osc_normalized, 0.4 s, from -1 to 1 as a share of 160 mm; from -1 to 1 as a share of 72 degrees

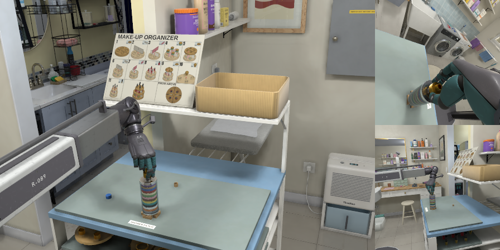R 666 -58 180, 0 0 -100, -55 -83 0, 22, tips 14 26 122, 24 63 123, 6 65 122, -8 28 64, -17 31 57. Base. Camera -277 -718 775, 83 44 -35, 46 -89 -4

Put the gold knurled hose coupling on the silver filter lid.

[0.004, 0.002, -0.005, -0.001, -0.001, -0.007, 0.49, -0.015, -0.106, 0.031, 0.009, 0.047, 0.009, 0.000, 0.049, 0.015, -0.001, -0.001, 0.008, -0.010, 0.000, -0.005, 0.000, 0.000, 0.000]
